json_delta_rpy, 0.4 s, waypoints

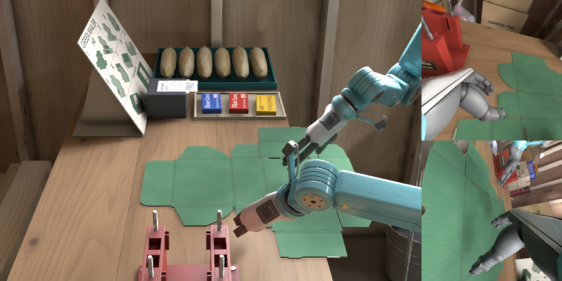R 432 -44 39, 34 -30 -89, 72 69 4, 96, tips 15 -10 124, 21 104 125, 4 104 125. L 563 208 51, -8 -77 -63, -87 -26 43, 44, tips 15 -18 125, 21 -76 125, 4 -76 125. Base. Camera 668 1201 772, -1 -88 -48, -100 1 0

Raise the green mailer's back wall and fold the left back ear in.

{"right": {"position": {"x": -2.6, "y": 10.3, "z": -23.0}, "rotation": {"roll": -1.3, "pitch": -0.1, "yaw": 1.6}, "thumb": {"thumb_x": -0.4, "thumb_y": -1.4, "thumb_z": -0.3}, "index": {"index_x": -0.1, "index_y": 1.6, "index_z": -0.5}, "middle": {"middle_x": 0.0, "middle_y": 2.1, "middle_z": 0.0}}, "left": {"position": {"x": 0.6, "y": -4.2, "z": 0.4}, "rotation": {"roll": -5.1, "pitch": 3.9, "yaw": 3.1}, "thumb": {"thumb_x": 0.7, "thumb_y": -0.1, "thumb_z": 0.0}, "index": {"index_x": 0.5, "index_y": 0.0, "index_z": 0.0}, "middle": {"middle_x": -0.7, "middle_y": 0.0, "middle_z": 0.0}}}
